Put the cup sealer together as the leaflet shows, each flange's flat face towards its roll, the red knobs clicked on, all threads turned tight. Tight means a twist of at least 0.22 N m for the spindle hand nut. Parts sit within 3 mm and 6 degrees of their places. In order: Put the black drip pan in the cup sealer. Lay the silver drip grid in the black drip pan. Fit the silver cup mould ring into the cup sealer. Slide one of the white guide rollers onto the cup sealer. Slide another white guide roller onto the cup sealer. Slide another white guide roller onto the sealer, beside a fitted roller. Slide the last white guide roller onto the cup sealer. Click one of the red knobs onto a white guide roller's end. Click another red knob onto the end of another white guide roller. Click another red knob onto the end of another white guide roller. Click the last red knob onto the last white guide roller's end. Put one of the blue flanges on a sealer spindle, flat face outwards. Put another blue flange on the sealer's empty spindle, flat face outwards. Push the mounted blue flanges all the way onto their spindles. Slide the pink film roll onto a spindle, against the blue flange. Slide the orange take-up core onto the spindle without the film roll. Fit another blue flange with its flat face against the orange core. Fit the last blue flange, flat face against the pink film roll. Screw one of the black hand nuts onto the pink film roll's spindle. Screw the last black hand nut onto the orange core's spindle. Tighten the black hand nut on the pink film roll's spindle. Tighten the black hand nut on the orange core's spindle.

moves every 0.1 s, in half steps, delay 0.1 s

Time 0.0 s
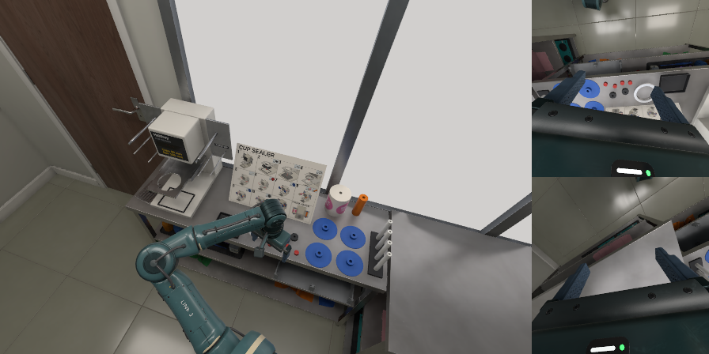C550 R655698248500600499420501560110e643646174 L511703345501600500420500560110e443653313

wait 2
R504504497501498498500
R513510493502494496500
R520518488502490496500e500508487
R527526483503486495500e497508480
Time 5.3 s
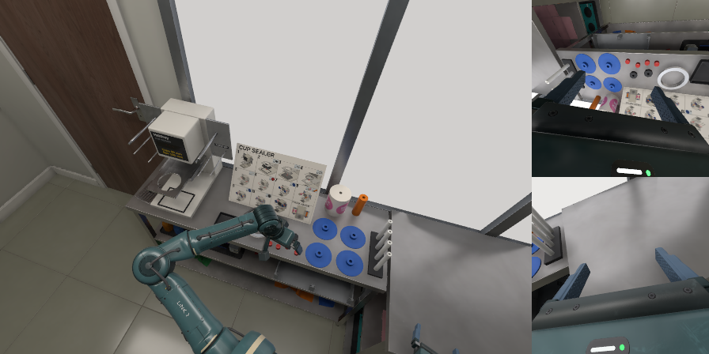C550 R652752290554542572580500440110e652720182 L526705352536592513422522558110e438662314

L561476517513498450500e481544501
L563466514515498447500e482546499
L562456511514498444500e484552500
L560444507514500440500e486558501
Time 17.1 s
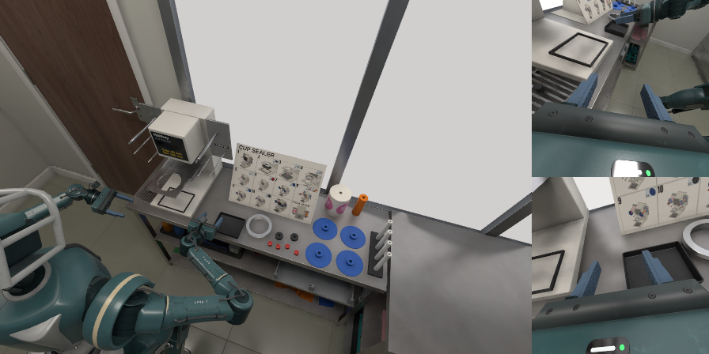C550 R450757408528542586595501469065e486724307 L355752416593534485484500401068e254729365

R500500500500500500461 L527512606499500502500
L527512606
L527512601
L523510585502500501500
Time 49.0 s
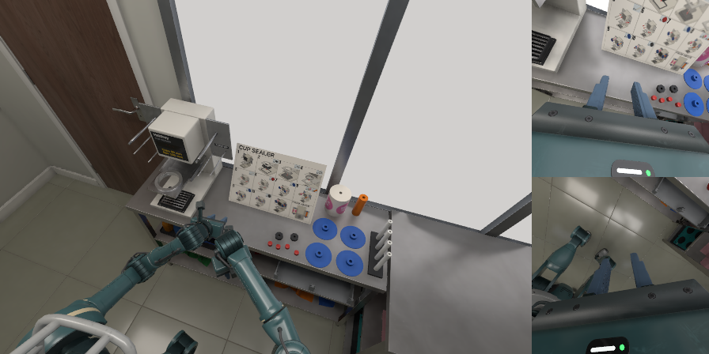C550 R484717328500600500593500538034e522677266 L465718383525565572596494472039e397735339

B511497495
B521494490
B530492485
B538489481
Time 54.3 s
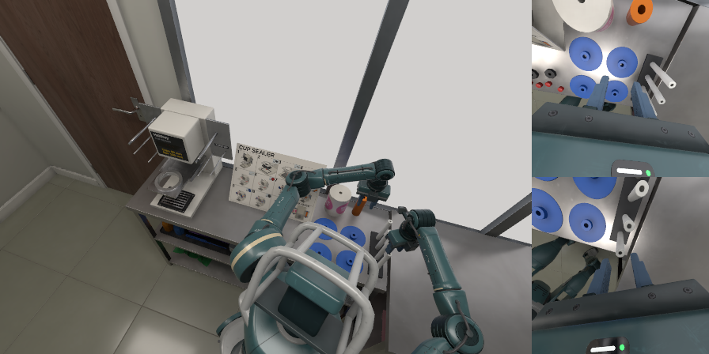C550 R626726355500600499598501520034e624682281 L609721402501600499595498469039e538692406

R500538500
R500552500
R498556499
R500548500
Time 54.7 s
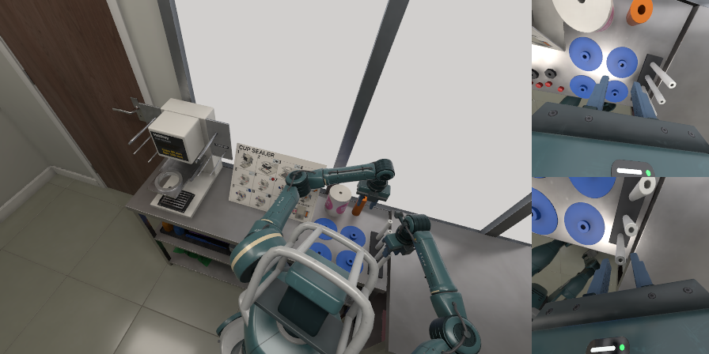C550 R626735355499600499598501520034e625685281 L609721402501600499595498469039e538692406

R500532500
R500518500
R500508500
hold
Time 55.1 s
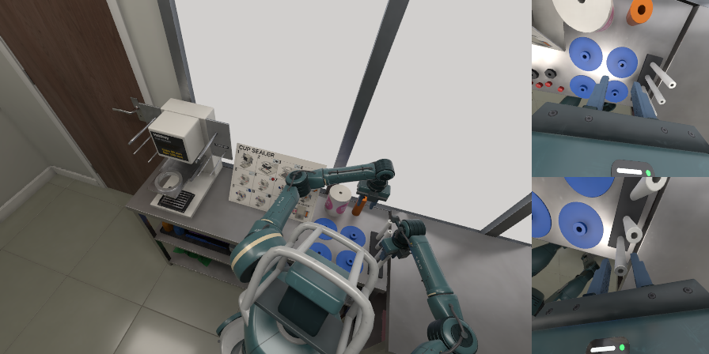C550 R626741355500600499598501520034e625689281 L609721402501600499595498469039e538692406

hold
hold
R500500500500500500466
hold
hold
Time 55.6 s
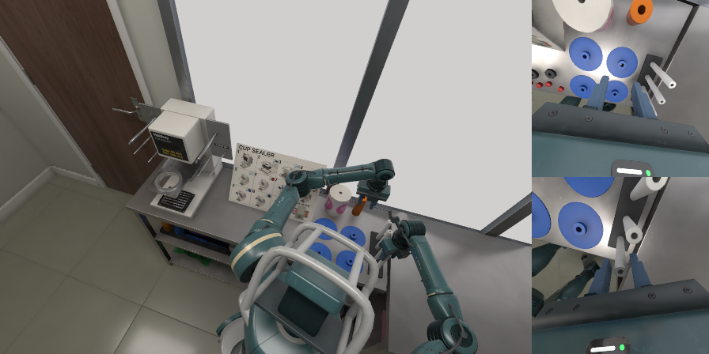C550 R626741355500600499598501520027e625689281 L609721402501600499595498469039e538692406

hold
hold
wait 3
R500490500
R500476500
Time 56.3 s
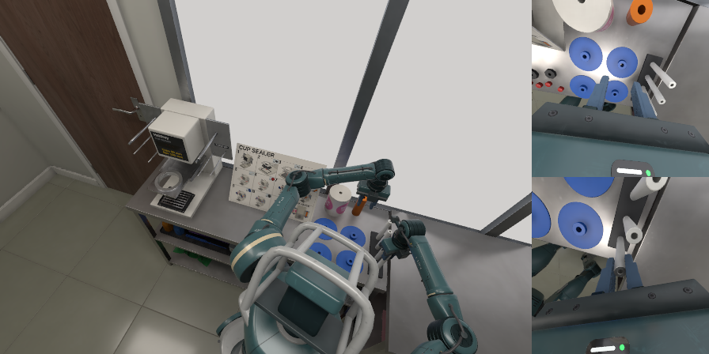C550 R626741355500600499598501520017e625689281 L609721402501600499595498469039e538692406

R500456500
R498438499 L501500498
R497420496 L506500494500496500500
R494412490 L511502488500492500500e509490496
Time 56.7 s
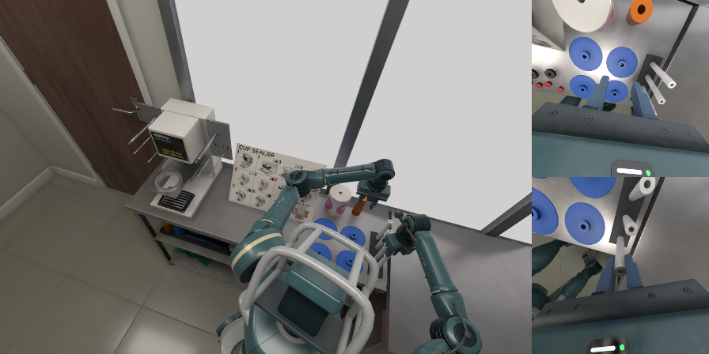C550 R626731354500600499598501520017e625685281 L609721401501600499595498469039e538692406

R487412477 L522504480500486500500e518482492
R478416465e506476489 L535508469500480500500e526478485
R469422452e509442457 L548510458500472500500e541480474
R463428442e508414443 L557510449500466500500e551486464
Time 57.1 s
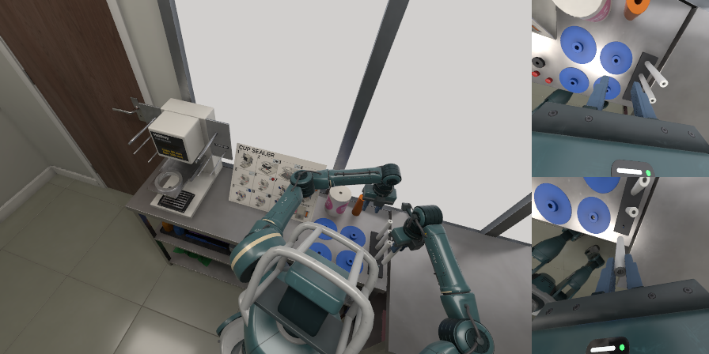C550 R622713349500600499598501520016e625677278 L615722396501600499598499481039e542689403

R464434440500502500500e506426442 L562510445500462500500
R469450452e502454458 L559514445500464500500
R480464466e498464470 L555514452500468500500
R485476478e495472479 L544510460500474500500
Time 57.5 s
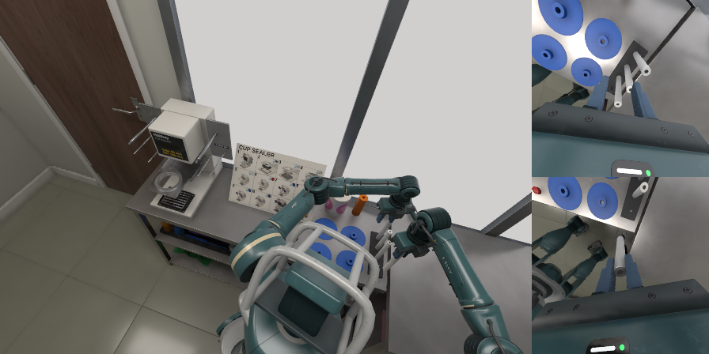C550 R615700338500600499598500520016e627663267 L627724385500600499600500508039e553687395

R492490489e497484489 L531506471500480500500
R497496496 L521502482501488498500
L511502492501494498500
L504500497
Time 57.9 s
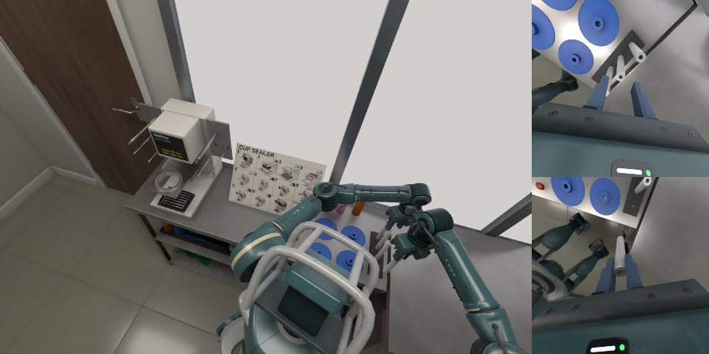C550 R614697336500600499598500519016e626659264 L634726380501600499598500520039e560687387

hold
hold
L500508500
L500520500
L500538500
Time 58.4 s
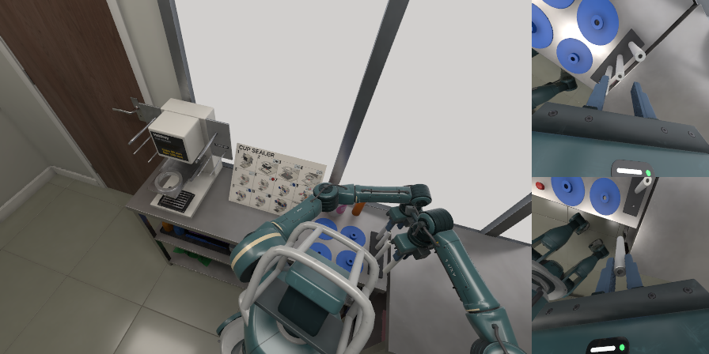C550 R614697336500600499598500519016e626659264 L634727379501600499598499521039e560687387

L497552501
L497554501
L499548502
L500534500
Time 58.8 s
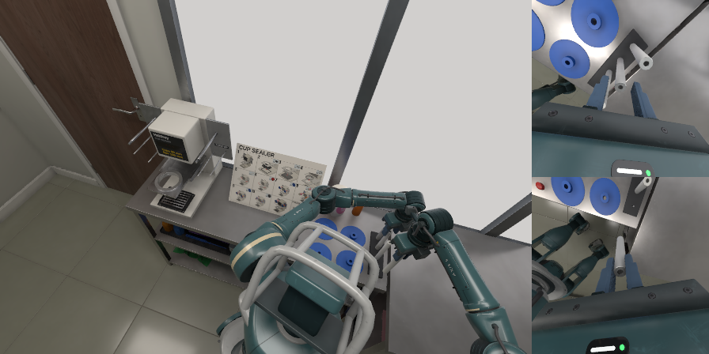C550 R614698336500600499598500519016e626659264 L633737380501600499598499521039e559692388

L500518500
L500506500
hold
hold
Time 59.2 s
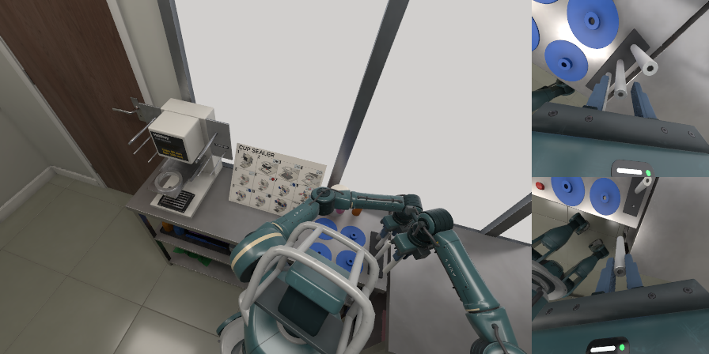C550 R614698336500600499598500519016e626659264 L633741380501600499598499521039e559695388

L500500500500500500461
hold
hold
hold
hold
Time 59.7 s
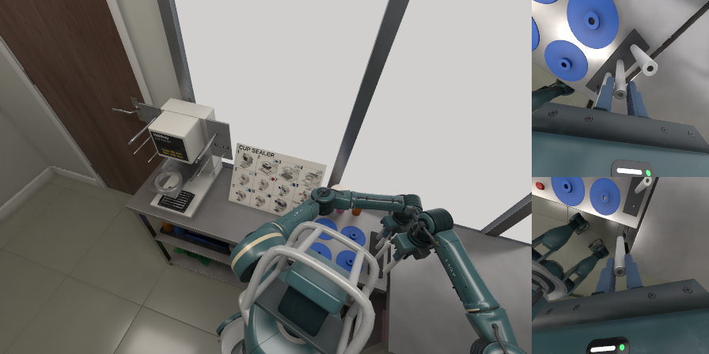C550 R614698336500600499598500519016e626659264 L633741380501600499598499521017e559695388

hold
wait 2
R502504501503502499500 L500490500
R504508497506504501500 L500478500
R507518495510510503500 L500456500
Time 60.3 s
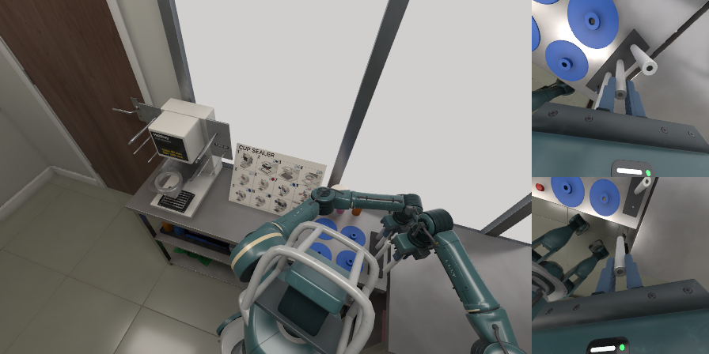C550 R614698336500600500598500519016e626659264 L633739380501600499598499521017e559695388

R511524492513516505500 L498438499
R515534492520520506500 L496426500499500497500
R517540489524524506500 L493426501500500496500
R518544487526526507500 L482446504503498490500e474476527
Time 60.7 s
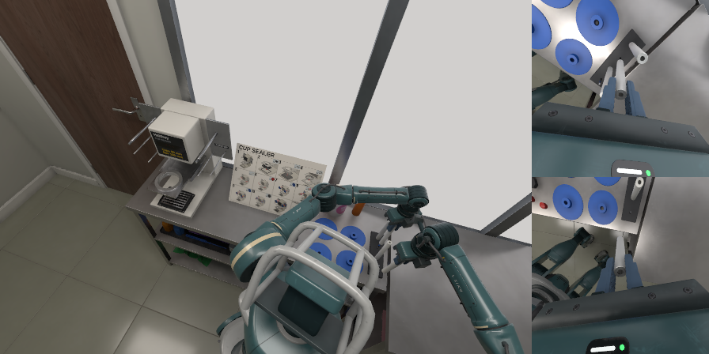C550 R617704334497599512600502506016e630663257 L633726380502600499598498521017e559689388

R520544488526528507500 L469468506505498482500e447492551
R522544489528528508500 L453496511507498474500
R520544488526526507500 L443514513508498468500
R521546486526526507500 L440526511509498466500
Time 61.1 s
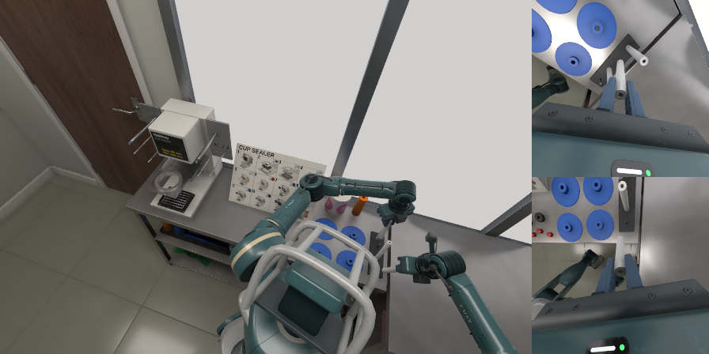C550 R621715331497594534598509485016e635673239 L624722382521598505595479522017e544690402

R522542489526526507500 L441526509508498468500
R522540489526526507500 L451524507508500472500
R520538488523524508500 L460518506505500478500
R517534489520520506500 L473512504503500486500
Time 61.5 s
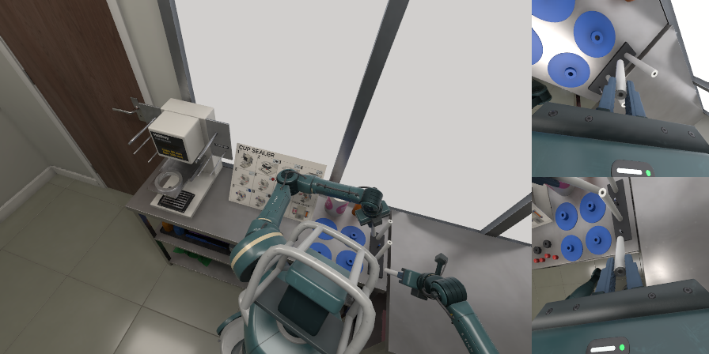C550 R626724329501586551593518469016e636682227 L613727384541591511588458521017e526696411

R514526491516516504500 L486506501502500492500
R510516494510512503500 L494504499
R506508497506506501500
L499500502
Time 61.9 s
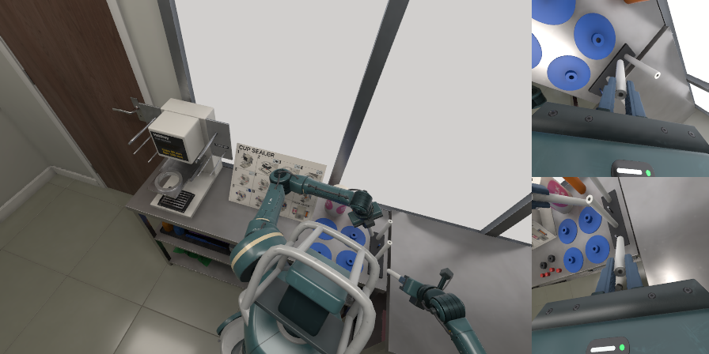C550 R628728328504581558590523462016e635685222 L611728384544589512587454521017e522697412

hold
hold
hold
B498501502
B492503506
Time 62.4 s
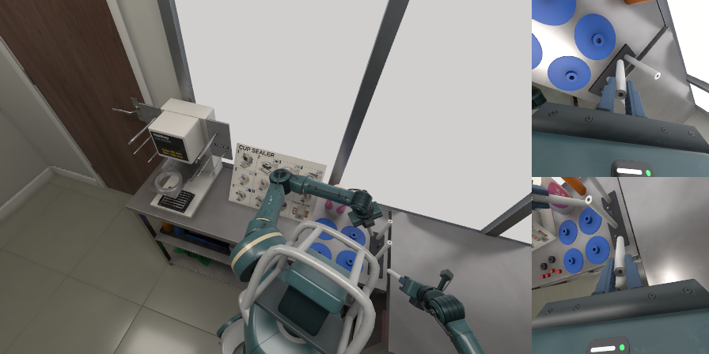C550 R628728328504581559590523462016e635686221 L610728384544589512587455521017e522697412

B484507513
B476511521
B468514528
B460517535
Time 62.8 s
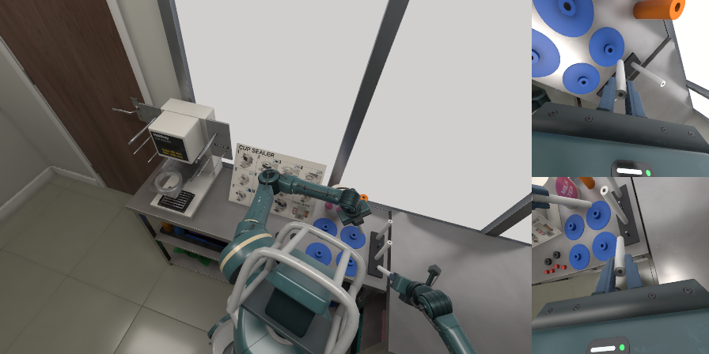C550 R618728331501581559591523466016e631686225 L598728387543589514586455525017e512697411

B454519540
B448521545
B442523549
B439525552
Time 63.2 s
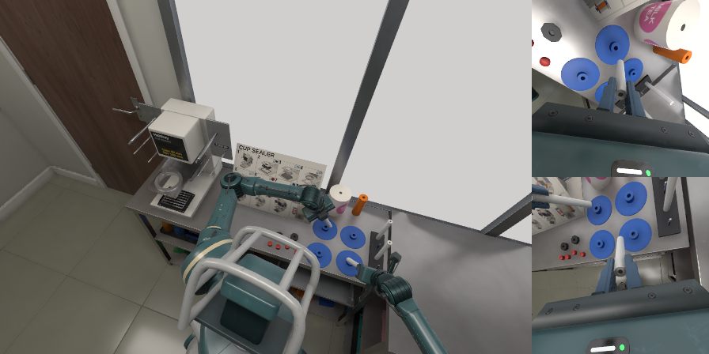C550 R584728340493581558595523480016e611686237 L557728392541589520581455537017e465697403

B436526555
B435526557
B434526557
B435526556
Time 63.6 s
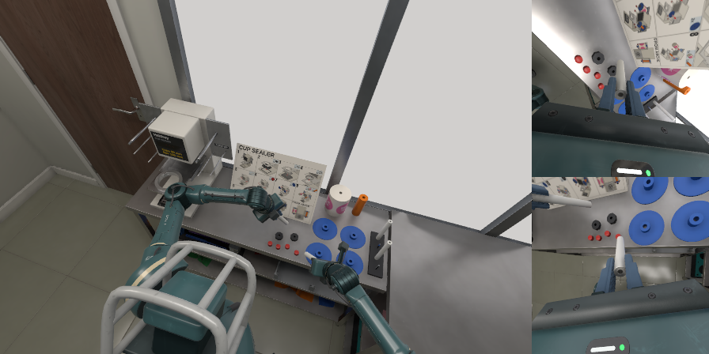C550 R544728345483581556597523496016e588685248 L508728392537589526574455550017e416697387

B435526555
B439524552
B442523550
B447521546
